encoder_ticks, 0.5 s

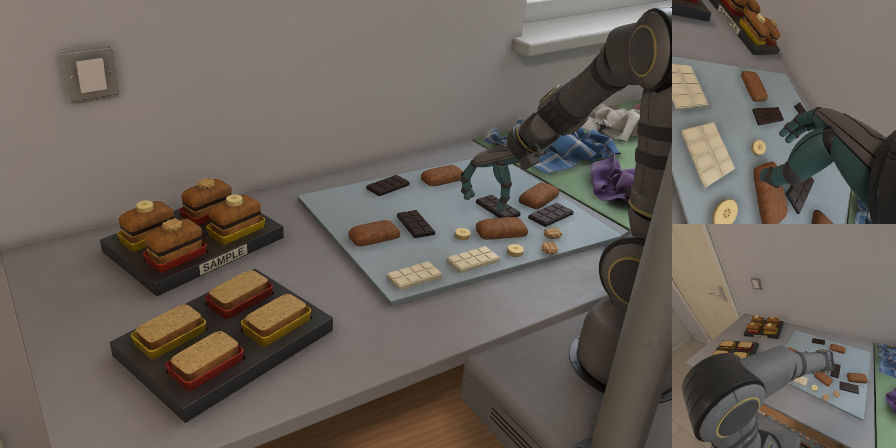R joints -15 4 -36 127 54 33 -85, 441 -53 103, 0 1 -100, 93 37 0, 50, tips 12 8 105, 18 71 105, 3 71 106. Torso joints 534. Base. Camera -397 692 693, 76 -41 -51, -47 -88 1
1878,2089,1642,3496,2668,2420,1086,50,12,8,105,18,71,105,3,71,106,534,0,0,2048

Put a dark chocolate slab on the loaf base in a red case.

2104,2317,1594,3277,2777,2664,876,51,12,8,105,18,71,105,3,71,106,534,0,0,2048
